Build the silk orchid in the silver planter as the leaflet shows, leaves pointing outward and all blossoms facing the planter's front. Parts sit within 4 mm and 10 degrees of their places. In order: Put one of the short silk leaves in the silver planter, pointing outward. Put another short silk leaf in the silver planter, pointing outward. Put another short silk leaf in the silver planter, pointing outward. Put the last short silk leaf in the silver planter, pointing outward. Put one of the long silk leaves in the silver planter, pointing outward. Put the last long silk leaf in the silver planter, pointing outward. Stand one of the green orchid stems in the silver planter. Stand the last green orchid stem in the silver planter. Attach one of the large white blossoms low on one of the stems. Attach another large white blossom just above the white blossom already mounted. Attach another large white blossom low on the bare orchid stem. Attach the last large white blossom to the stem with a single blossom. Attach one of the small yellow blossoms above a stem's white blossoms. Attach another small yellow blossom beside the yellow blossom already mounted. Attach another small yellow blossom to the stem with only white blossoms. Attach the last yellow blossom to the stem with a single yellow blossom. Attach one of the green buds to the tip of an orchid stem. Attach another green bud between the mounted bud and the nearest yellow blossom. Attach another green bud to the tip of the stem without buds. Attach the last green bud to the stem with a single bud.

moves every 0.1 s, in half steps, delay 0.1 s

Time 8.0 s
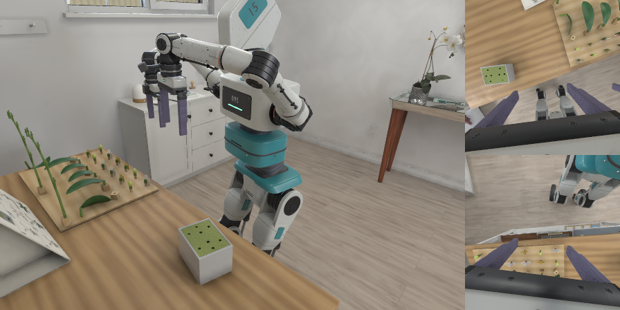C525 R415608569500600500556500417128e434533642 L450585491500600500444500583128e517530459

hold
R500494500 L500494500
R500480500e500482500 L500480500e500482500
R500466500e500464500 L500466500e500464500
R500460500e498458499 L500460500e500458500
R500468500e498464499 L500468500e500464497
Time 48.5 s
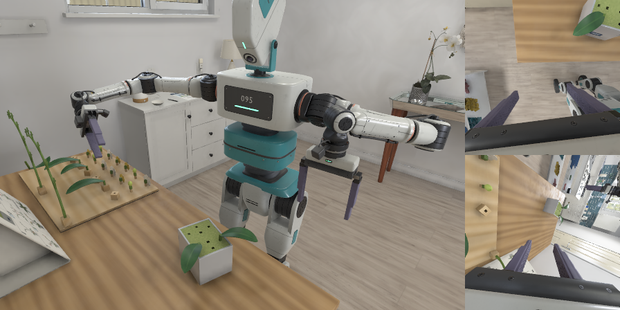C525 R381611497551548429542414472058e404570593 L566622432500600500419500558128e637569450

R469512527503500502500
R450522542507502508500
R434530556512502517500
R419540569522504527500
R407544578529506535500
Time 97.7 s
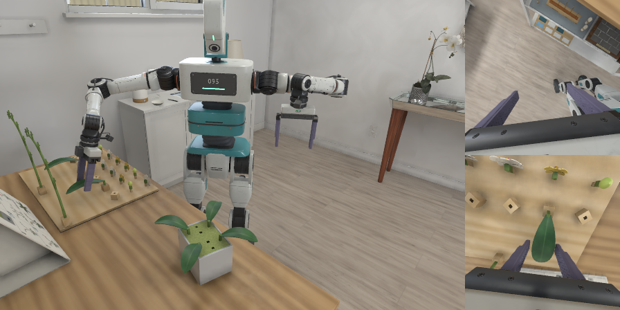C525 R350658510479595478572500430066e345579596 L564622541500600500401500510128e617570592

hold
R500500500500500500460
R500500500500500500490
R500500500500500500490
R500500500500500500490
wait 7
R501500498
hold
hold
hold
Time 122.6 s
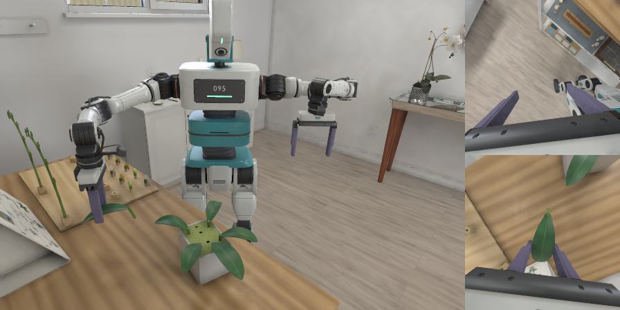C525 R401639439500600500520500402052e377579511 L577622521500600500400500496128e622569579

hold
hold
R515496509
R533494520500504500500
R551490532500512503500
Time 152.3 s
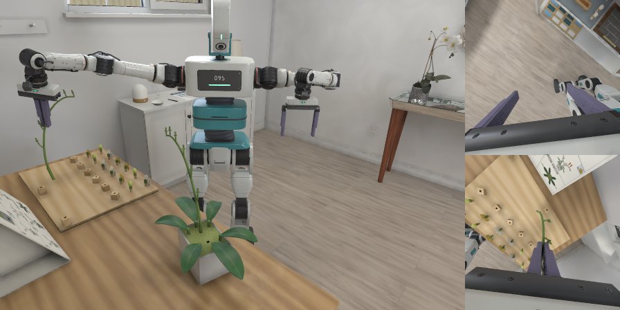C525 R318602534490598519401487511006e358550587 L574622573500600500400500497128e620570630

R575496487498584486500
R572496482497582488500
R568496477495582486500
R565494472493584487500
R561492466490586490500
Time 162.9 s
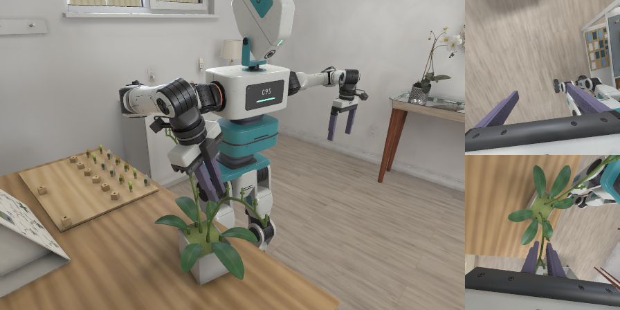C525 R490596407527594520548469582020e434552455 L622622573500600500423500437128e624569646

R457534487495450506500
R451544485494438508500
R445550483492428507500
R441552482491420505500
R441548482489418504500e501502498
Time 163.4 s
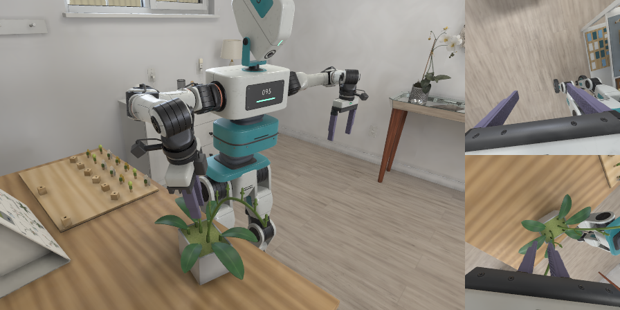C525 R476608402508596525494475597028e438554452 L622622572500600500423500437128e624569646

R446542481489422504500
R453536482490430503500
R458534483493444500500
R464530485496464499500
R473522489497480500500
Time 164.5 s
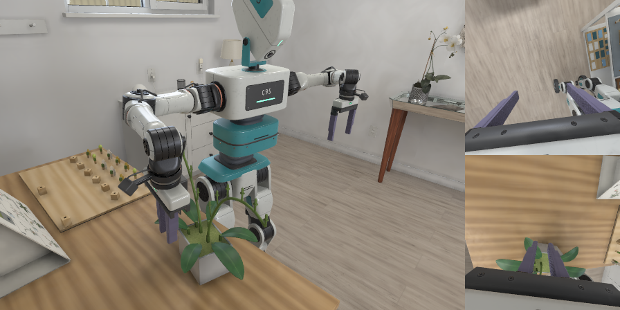C525 R462619397493598517439483577028e435557453 L622622572500600500423500437128e624569646

B526500506
B540500510
B550501512
B555501513
B554501513
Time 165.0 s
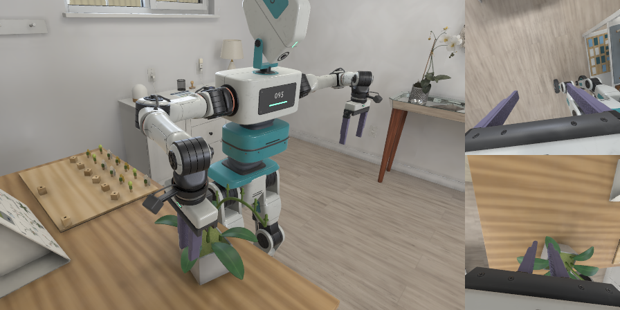C525 R483619379493598517436483575028e453557434 L636622560500600500425500434128e635570634

B548500511
B536500508
B521500505
B506500501
B499500495
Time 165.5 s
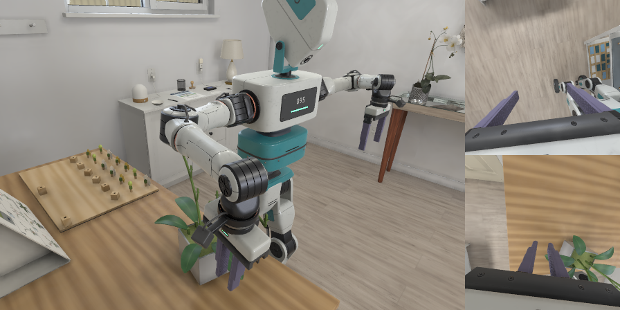C525 R499620365492598517434482573028e468557420 L647622550500600500427500432128e644569624

B498500488
B500500481
B501500474
R498500499 B501500467
R497500500 L498500499 B500500460
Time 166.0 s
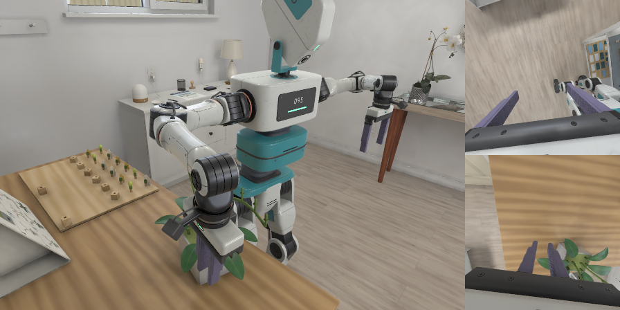C525 R484619369493598517441483578028e458557426 L647622541500600500421500438128e650569615

R497500500 B500500454
B500500449
L501500498 B500500444
R499500502 B500500438
B500500433
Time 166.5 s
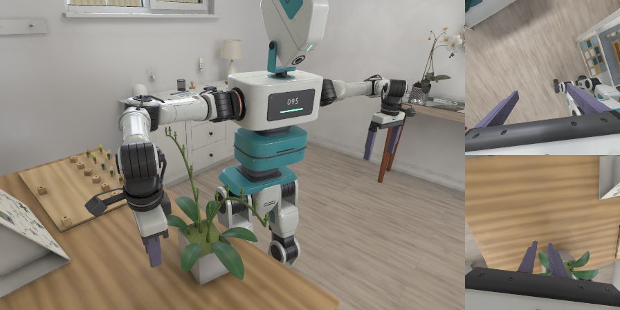C525 R450619383497598518458483589028e435557444 L645622518500600500410500455128e663569589

B500500429
B500500426
B500500423
B500500421
B500500419
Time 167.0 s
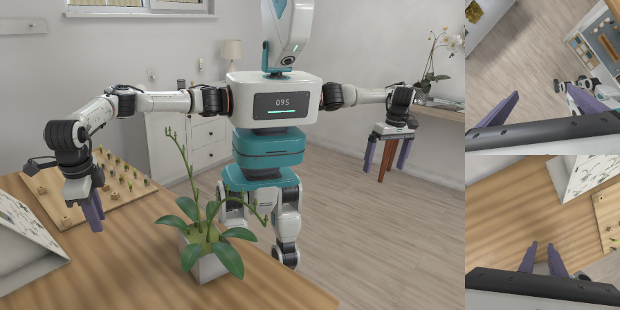C525 R408619413502598518485483597028e412557476 L633622487500600500402500483128e671569550

R499500502 B500500418
B500500417
B500500417
B500500417
B500500419
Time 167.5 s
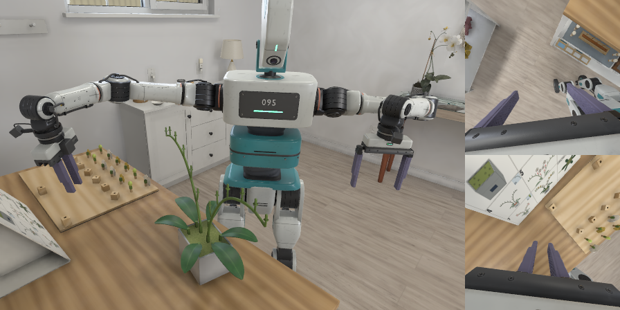C525 R374619459508598516516483597028e397557517 L612622458500600500401500514128e667569506

B500500421
B500500423
B500500425
B500500429
B500500433
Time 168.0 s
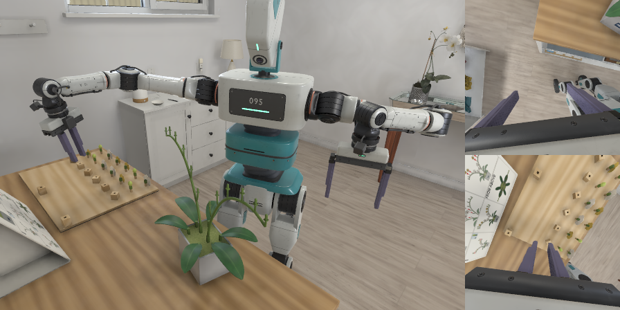C525 R357619508512598513543483588028e396557557 L584622439500600500409500542128e652569469

R501500498 B500500438
B500500443
B500500449
R498500499 B500500454
B500500460
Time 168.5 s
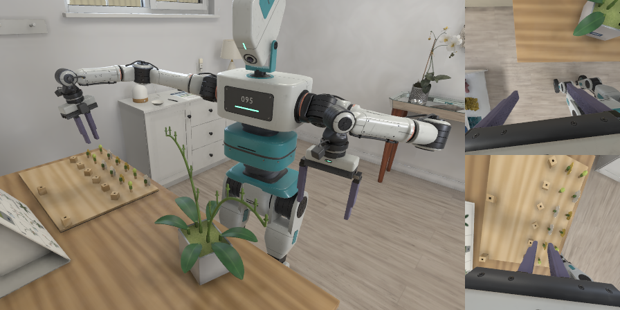C525 R354619546515598510561483577028e403557585 L562622431500600500420500560128e634569446

R501500498 B500500466
R501500498 L502500501 B500500473
B500500481
B500500488
R500500497 L501500498 B500500494
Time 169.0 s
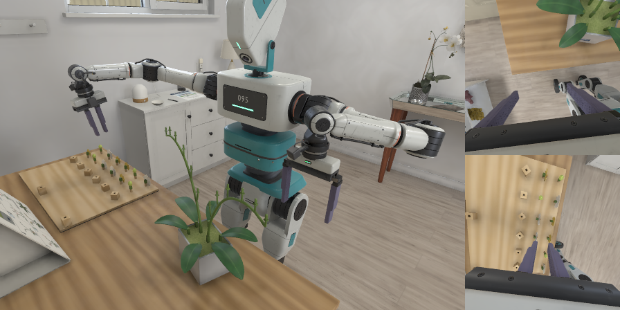C525 R355620562516598509568483571028e408557597 L552622429500600500426500568128e625569437

hold
hold
hold
hold
R492510514500496500500
R482520529499486502500
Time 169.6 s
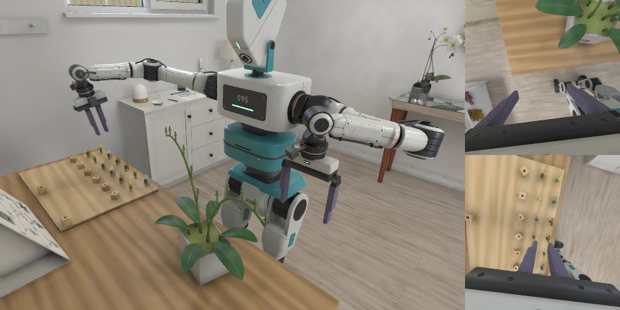C525 R355620562516598509568483572028e408557597 L552622429500600500427500568128e625569437

R475526542498470503500
R472530546498452506500
R468534551495434509500
R467538553494424508500
R466538554492422507500
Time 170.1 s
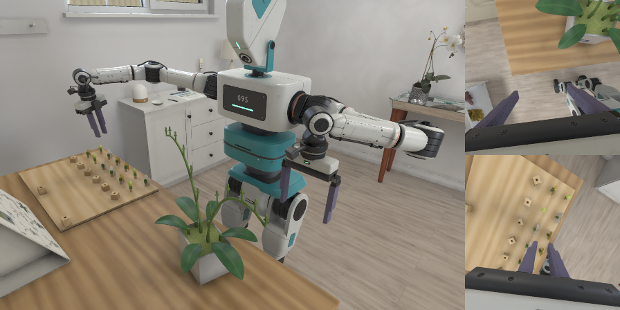C525 R348628575507599511532488594028e410561604 L552622429500600500427500568128e625569437

R465538552491420505500
R469540550491420505500
R473540545489420504500
R478538539490426503500
R484534531492434501500
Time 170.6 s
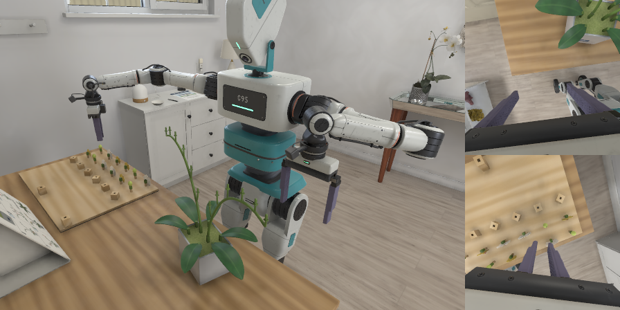C525 R339639588497600503460496592028e412566610 L552622429500600500427500568128e625569437

R490532523493446502500
R494532518494460501500
R496526512497478500500
R499516504500492500500
R502508501500498500500
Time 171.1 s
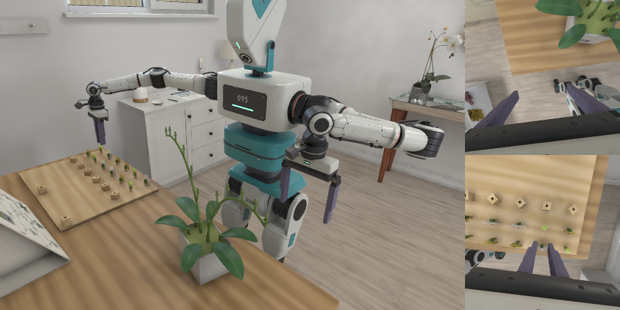C525 R337647593497600497429500570028e412568610 L552622429500600500427500568128e625569437

R500502500
hold
hold
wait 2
R501500498
R500500497
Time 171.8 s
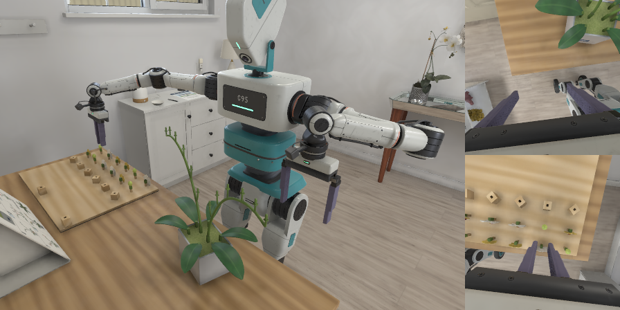C525 R337647593497600496429500570028e412568610 L552622429500600500427500568128e625569437

hold
hold
hold
R503514502
R504530505
R507544508
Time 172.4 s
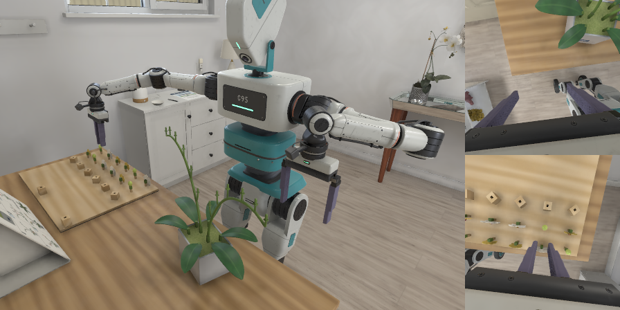C525 R338650593497600496429500570028e412569610 L552622429500600500427500568128e625569437

R507554508500498500500
R508556509e496506495
R507550508
R505536506
R504524505
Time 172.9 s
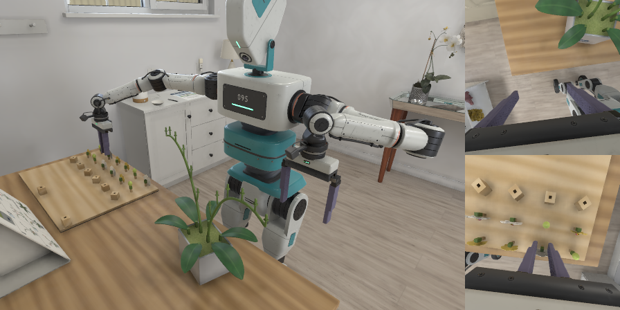C525 R339663595497600497428500570028e411571608 L552622429500600500427500568128e625569437

R502510501
hold
hold
R500500500500500500472
hold
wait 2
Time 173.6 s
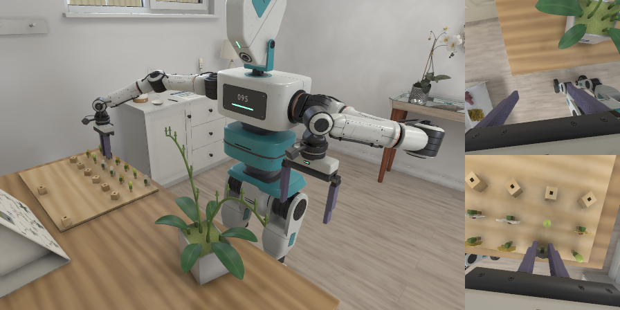C525 R340665596497600497428500570028e411571608 L552622429500600500427500568128e625569437

hold
hold
hold
hold
R498480499
R501460496
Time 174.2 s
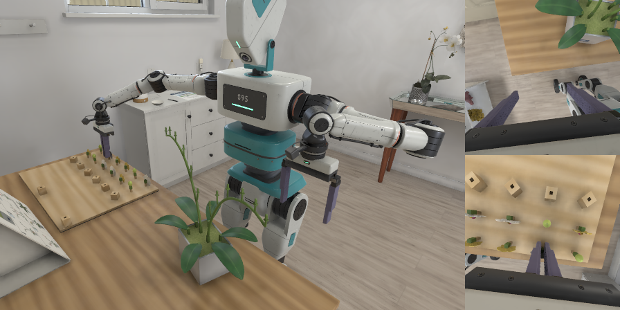C525 R340665596497600497428500569009e412571609 L552622429500600500427500568128e625569437

R507448480500504500500
R517448465501508498500
R528452441501510498500
R538458421501512498500
R546464411501514498500
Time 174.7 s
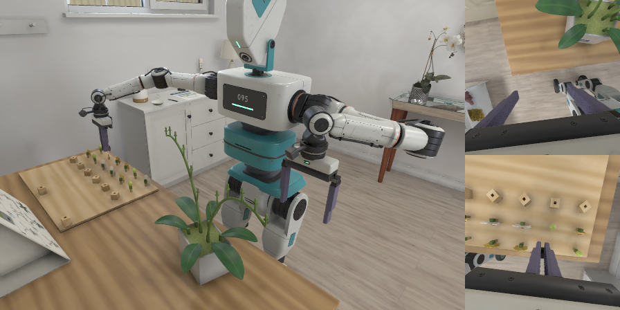C525 R344652585497600498432500574009e415568615 L552622429500600500427500568128e625569437

R547470410501512498500
R550472409498512499500
R551474411498512499500
R553476412500512497500
R556476412500510497500e485486473 Le500502500
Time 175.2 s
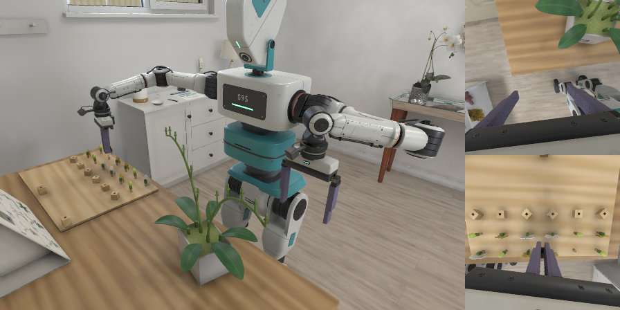C525 R358643561496600499442499581009e414566613 L552622429500600500427500568128e625569437

R557476413501510498500e485482471
R557476413500510500500e483484467
R559478414500510497500e482486464
R560478415500510497500e482482458
R562480416501510498500
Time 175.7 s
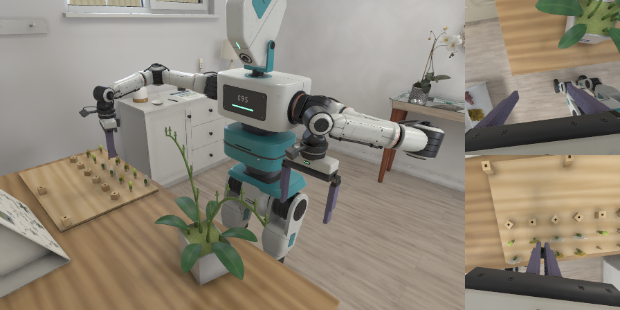C525 R374637537497600500450499586009e409562603 L552622429500600500427500568128e625569437

R562478416500510500500
R563478418498510499500
R562480419498508499500
R559480424498506499500e489474439
R554482430
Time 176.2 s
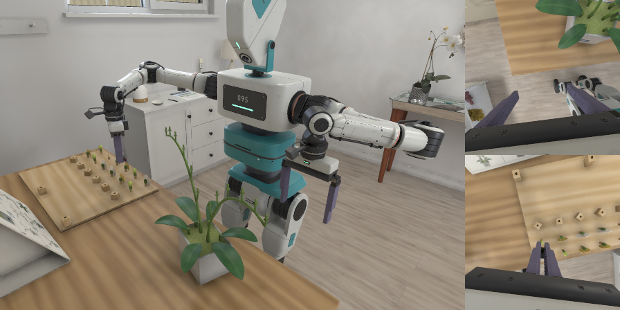C525 R391631515497600500457499590009e405556587 L552622429500600500427500568128e625570437

R543484445
R531490463501500498500
R515496481
hold
hold
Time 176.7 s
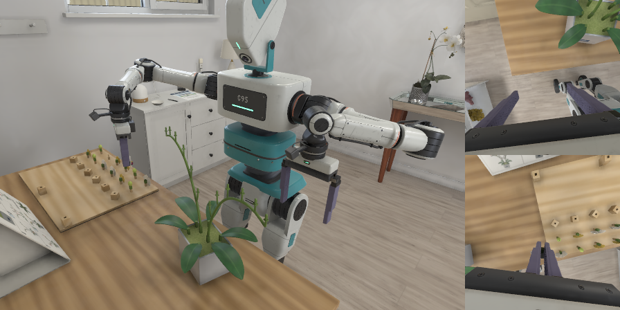C525 R400628504498600501458498591009e404554578 L552622429500600500427500568128e625570437

hold
hold
B500500501
B499500509
B497500524
R501498498 L503500500 B494500540
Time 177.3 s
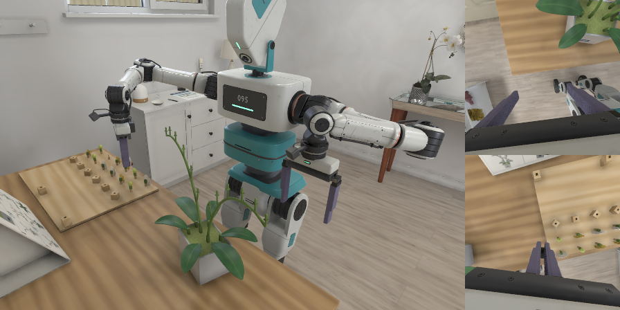C525 R400628502498600500457499590009e404554575 L554622429500600500425500566128e628570440

B492500553
B492499562
R501500498 L502500501 B491499567
B491499566
B492500561
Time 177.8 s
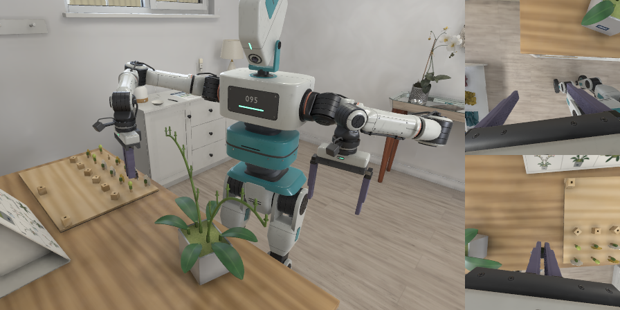C525 R415628477498600500438499578009e402554547 L581622440500600500412500548128e652570469

B493500551
B495500537
R499500502498500499500 B497500520
R496500502 L496500499
R496500502
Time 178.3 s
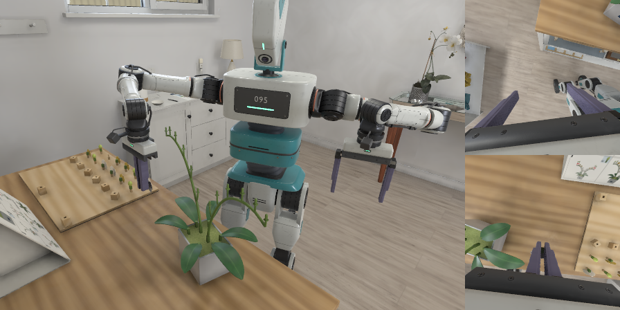C525 R427628463498600499427499569009e404554534 L597622450500600500406500535128e661570486

L498500499
hold
hold
hold
hold
R514492488
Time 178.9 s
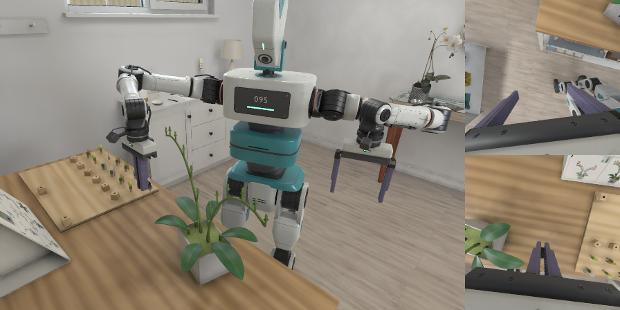C525 R427628463498600499427499569009e403554535 L596622450500600500407500536128e661570485

R530482475
R545472459500502500500
R557464446500504500500
R565458439500506500500
R569454437500508500500
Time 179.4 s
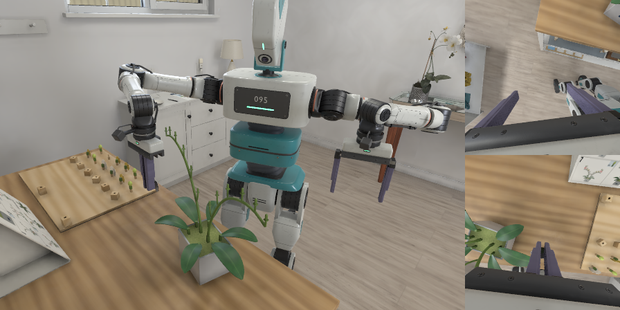C525 R438621453498600500429499570009e410549520 L596622450500600500407500536128e661570485

R572452437500510500500
R573454438500510500500
R576456440498508499500e564474436
R578458441498508499500e571474441
R583462445498510499500
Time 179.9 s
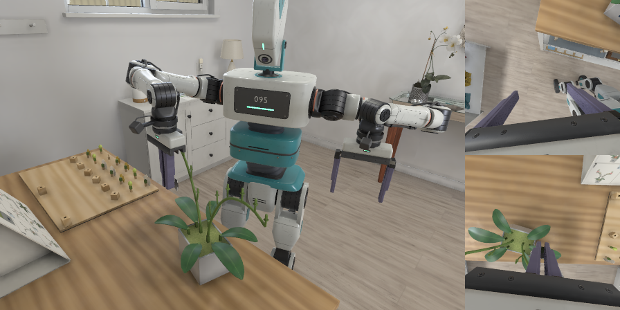C525 R458609437499600501435499576009e428542502 L596622450500600500407500536128e661570485

R586470450500510500500
R589480457500512500500
R591494464500512500500
R576510473498510499500
R556520480498508499500
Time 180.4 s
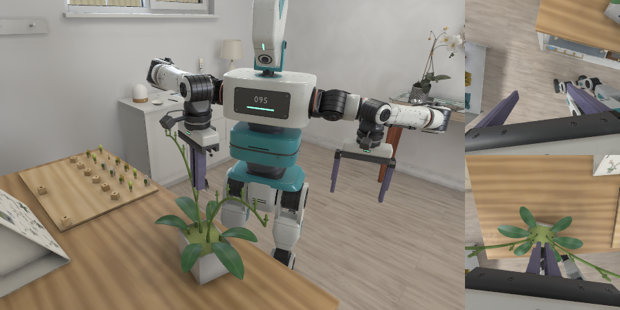C525 R482603425499600502443498582009e449542489 L596622450500600500407500536128e661570485

R527522488
R509518495
hold
hold
hold
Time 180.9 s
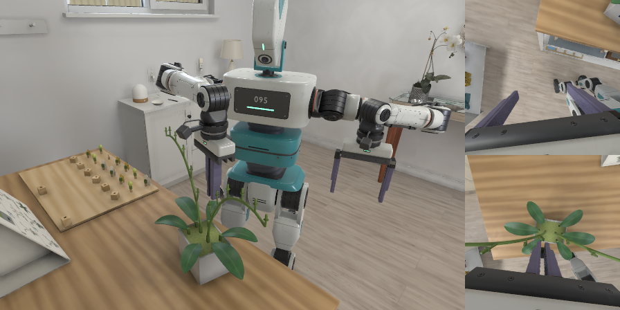C525 R488607423499600501446499584009e452544488 L596622450500600500407500536128e661570485

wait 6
R498500499
R495502496
R492502497
R491502495
R492502494
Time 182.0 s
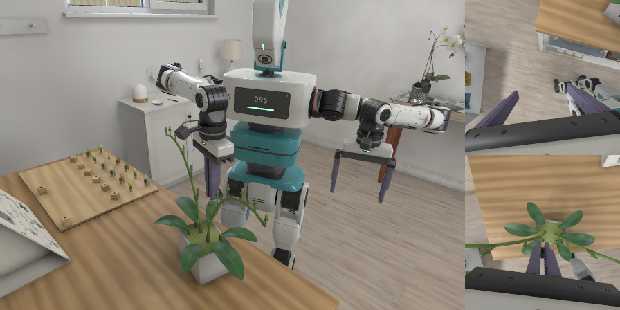C525 R487608422499600501446499584009e451544488 L596622450500600500407500536128e661570485

R492502494
R492502494
R491502495
R492504497
R494506495
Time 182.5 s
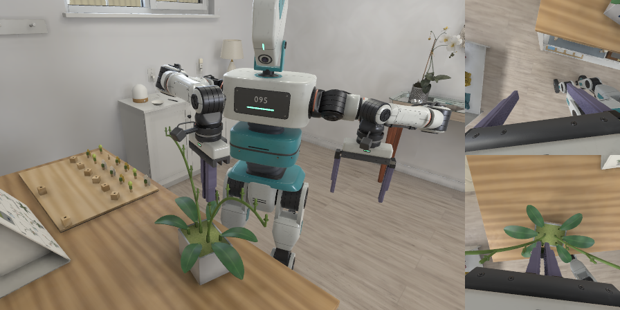C525 R484608421499600501446499584009e451545487 L596622450500600500407500536128e661570485

R494508495
R497510498
R500510500
R499508502
R499508502
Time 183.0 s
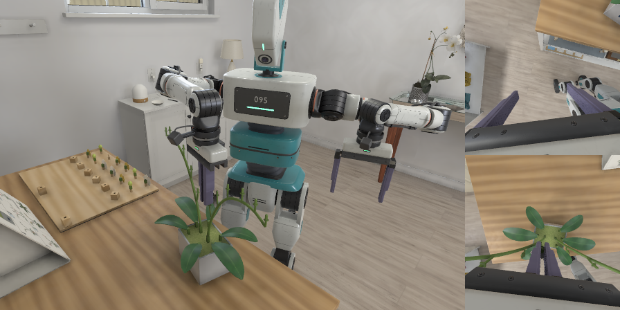C525 R484610420499600501446499584009e451546487 L596622450500600500407500536128e661570485

R500508500
R500510500
R500508500
hold
R500502500
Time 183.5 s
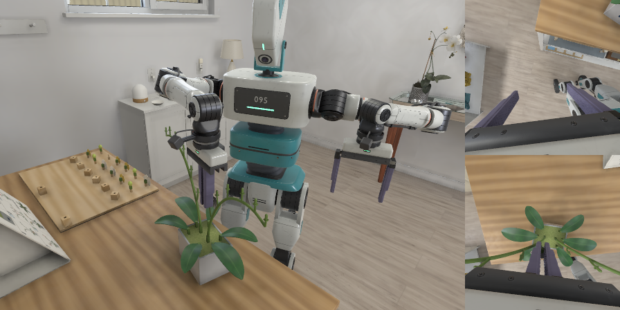C525 R483613420499600501446499584009e451547487 L596622450500600500407500536128e661570485

hold
hold
R500502500500500500510
R500502500500500500507
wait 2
R498492499
R495474496
